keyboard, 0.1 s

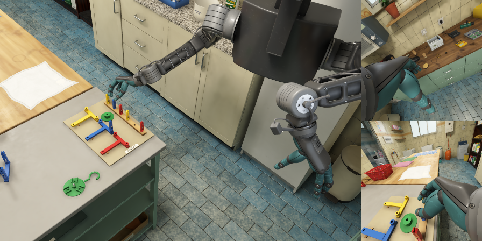R -238 1055 1161, -51 72 -48, -69 -1 72, 23, tips 15 28 124, 24 66 125, 6 66 125, -10 40 66. L 357 683 475, -10 99 -1, -78 -7 63, 96, tips 15 12 123, 21 -106 124, 4 -106 125, -13 -107 122. Base. Camera 1149, 6 72 70, 100 -8 0

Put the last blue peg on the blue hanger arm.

R> f8 x8 thumb 0 2 0 index 0 -3 0 middle 0 -2 0
